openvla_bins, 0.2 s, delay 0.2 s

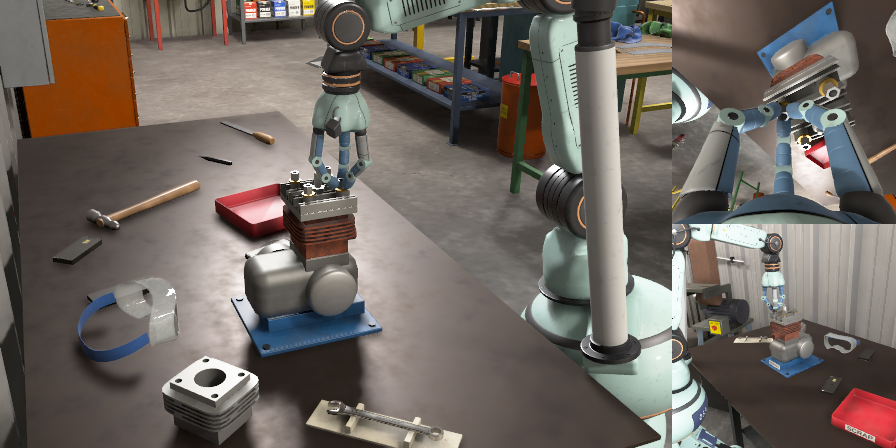R 8 -73 1246, 0 91 42, -79 -26 56, 7, tips 0 -12 145, 10 6 145, -10 5 145. Base. Camera 711, 0 -91 -41

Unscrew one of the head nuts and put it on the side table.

128 129 128 128 48 90 8 128 128 128 128 128 128 128 128 128 128 128 128
